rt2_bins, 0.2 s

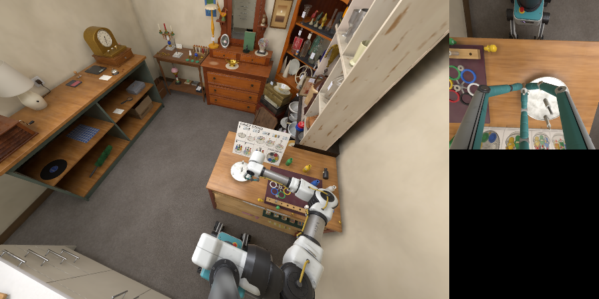R 512 2 924, -1 0 -100, 43 90 -1, 7, tips 0 -11 198, 8 5 198, -8 5 198. Base. Camera 45 18 1972, 51 20 -84, 37 -93 0

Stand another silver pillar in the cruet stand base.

0 136 168 123 128 128 128 239 128 128 128 128 127 127 129 129 128 128 128 128
